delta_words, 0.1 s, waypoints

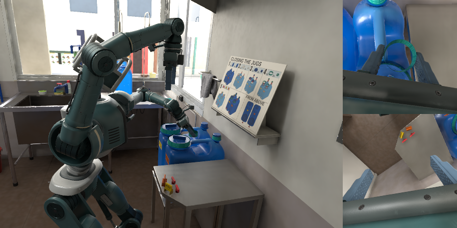R 6 166 864, 0 100 0, 14 0 99, 110. L 160 524 1228, 63 77 -1, -2 0 -100, 57. Base. Camera 1482, 2 32 95, 100 -6 0

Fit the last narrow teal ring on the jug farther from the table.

R right 0 L right 5 up 2 away 93 ccw 2 close 11 B500500500
